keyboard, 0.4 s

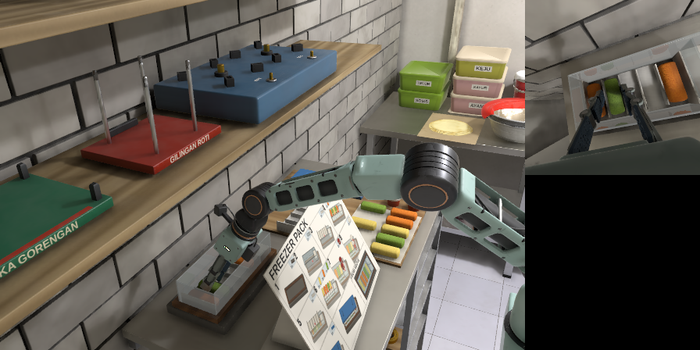R -154 746 901, -47 87 16, 48 10 87, 39. Base. Camera 825, -2 46 89, 100 5 0

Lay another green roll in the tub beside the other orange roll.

> r11 x4
